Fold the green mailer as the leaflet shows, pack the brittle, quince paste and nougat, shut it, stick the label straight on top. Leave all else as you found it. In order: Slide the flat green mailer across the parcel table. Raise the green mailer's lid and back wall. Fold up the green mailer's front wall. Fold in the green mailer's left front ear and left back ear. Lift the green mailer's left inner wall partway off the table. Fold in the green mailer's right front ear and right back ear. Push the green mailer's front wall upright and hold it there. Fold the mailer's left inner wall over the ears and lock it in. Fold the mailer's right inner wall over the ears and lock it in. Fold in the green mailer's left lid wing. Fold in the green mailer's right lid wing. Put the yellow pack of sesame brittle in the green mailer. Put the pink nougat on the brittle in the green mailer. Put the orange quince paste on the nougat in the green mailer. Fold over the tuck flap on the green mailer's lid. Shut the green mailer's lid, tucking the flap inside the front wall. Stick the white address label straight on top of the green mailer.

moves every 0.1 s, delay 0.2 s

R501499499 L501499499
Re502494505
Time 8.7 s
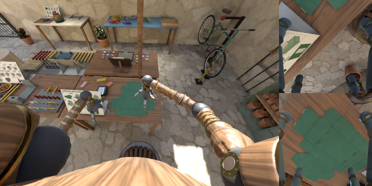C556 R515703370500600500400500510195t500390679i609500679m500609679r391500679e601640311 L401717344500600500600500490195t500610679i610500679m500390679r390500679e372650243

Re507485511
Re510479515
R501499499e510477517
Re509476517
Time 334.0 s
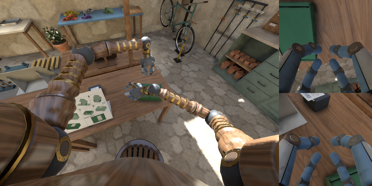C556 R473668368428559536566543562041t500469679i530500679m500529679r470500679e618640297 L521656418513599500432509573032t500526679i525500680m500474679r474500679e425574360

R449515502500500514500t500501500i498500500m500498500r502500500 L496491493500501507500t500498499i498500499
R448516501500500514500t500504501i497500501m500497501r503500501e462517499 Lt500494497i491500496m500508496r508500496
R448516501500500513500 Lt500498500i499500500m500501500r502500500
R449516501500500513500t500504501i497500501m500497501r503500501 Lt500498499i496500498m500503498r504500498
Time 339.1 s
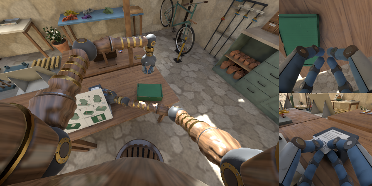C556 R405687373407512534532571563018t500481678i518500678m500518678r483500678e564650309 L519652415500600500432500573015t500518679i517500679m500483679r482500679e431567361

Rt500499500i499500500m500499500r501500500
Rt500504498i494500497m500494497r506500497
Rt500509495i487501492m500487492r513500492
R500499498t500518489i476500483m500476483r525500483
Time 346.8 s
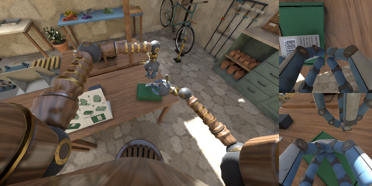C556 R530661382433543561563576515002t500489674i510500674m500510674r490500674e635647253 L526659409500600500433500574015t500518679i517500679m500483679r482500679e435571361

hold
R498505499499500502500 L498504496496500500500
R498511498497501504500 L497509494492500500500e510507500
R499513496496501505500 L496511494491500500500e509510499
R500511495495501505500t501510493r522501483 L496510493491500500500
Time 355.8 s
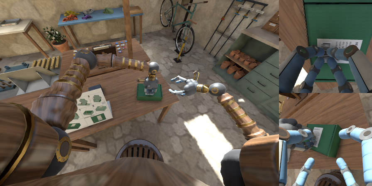C556 R574653373439557554543582462096t500442679i558500679m500558679r442500679e654628238 L524680379500600500432500573015t500518679i517500679m500483679r482500679e426580360

L499504499
hold
Lt500502501
Lr499500501
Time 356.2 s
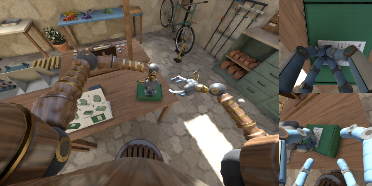C556 R574653373439557555542582461100t500440679i560500679m500560679r441500679e654628238 L524683379500600500432500573014t500516678i517500679m500483679r483500678e426582359

Li501500500
hold
L499501498t500505501i504500500m500497500r496500501
L499493498t500507501m500496500r495499501
L498484499m500497500r495499501
L494478500t500505500i504500500m500495500r494500500e494487501
L489478500t500501500r497500500e492484501
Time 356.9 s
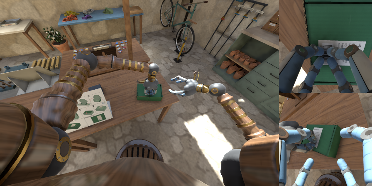C556 R574653373439557555542582461100t500440679i560500679m500560679r441500679e653628238 L524682378500600500432500573020t500520679i520500679m500481678r481500679e426581359

L481480500t500504499i506500500m500493500r494500499
L473483502t500502500i503500500m500496501r498500500
L467484502t500507500i507500500m500493501r493500500
L465485502t500503500i503500500m500497500r497500500
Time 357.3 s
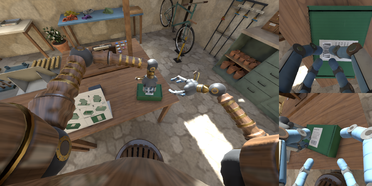C556 R574653373439557555542582462100t500440679i560500679m500560679r441500679e653628238 L520673379500600500432500573029t500525679i524500679m500476678r476500679e420575359

L464485502t500507500i508500500m500492500r492500500e469487492
L464485502t500502500i503500500m500497500r498500500
L464485502t500506500i508500500m500493500r493500500
L464485502t500502500i503500500m500497500r497500500
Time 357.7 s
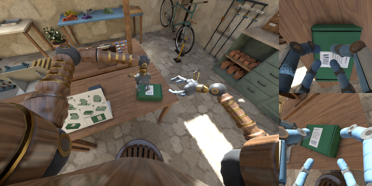C556 R574653373439557555542582462100t500440679i560500679m500560679r441500679e654628238 L506666380500600500432500574040t500530679i529500679m500470679r470500679e407571356

L464485503t500507500i508500500m500492500r492500500e472489488
L465485503t500502500i503500500m500497500r497500500e474486488
L465485503t500507500i507500500m500493500r493500500
L467486502t500507500i507500500m500493500r493500500
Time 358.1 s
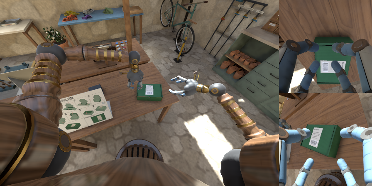C556 R574653373439557555542582462100t500440679i560500679m500560679r441500679e654628238 L490660381500600500432500574051t500535679i535500679m500464679r465500679e393566350

L479491501
L493497499
hold
hold
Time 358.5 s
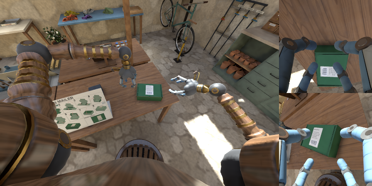C556 R575653373439557555542582462100t500440679i560500679m500560679r441500679e654628238 L478654382500600500432500573067t500544679i543500679m500457679r457500679e382561345

hold
hold
L498499499
hold
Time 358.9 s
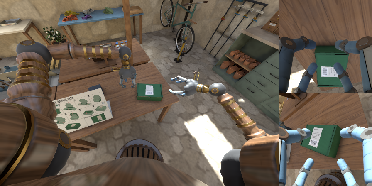C556 R574653373439557555542582461100t500440679i560500679m500560679r441500679e654628238 L477654382500600500432500574070t500545679i544500679m500455679r456500679e382561345

hold
hold
hold
hold
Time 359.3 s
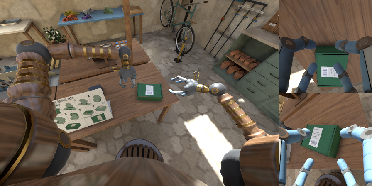C556 R575653373439557555542582461100t500440679i560500679m500560679r441500679e654628238 L477654382500600500432500574070t500545679i544500679m500455679r456500679e382561345

hold
hold
hold
hold
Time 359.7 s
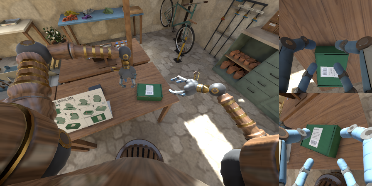C556 R574653373439557555542582461100t500440679i560500679m500560679r441500679e654628238 L477654382500600500432500574070t500545679i544500679m500455679r456500679e382561345

hold
hold
hold
hold
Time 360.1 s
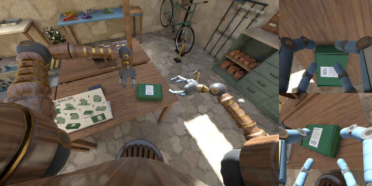C556 R574653373439557555542582461100t500440679i560500679m500560679r441500679e654628238 L477654382500600500432500574070t500545679i544500679m500455679r456500679e382561345

done
